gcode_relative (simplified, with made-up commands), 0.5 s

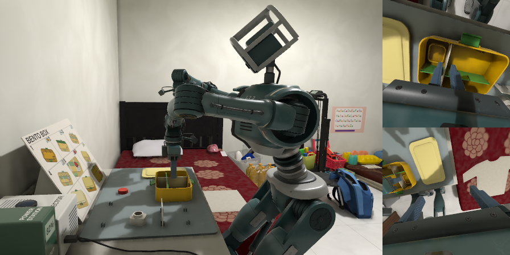R 340 -281 240, 0 0 -100, 0 -100 0, 110. L 383 -42 64, 0 0 -100, -1 100 0, 19. Base. Camera 451 1020 422, -13 -98 -16, -99 12 1

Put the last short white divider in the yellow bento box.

T2 G91 G1 X8.6 Y43.8 Z34.9 A-0.1 B-0.2 C15.7 S33.8
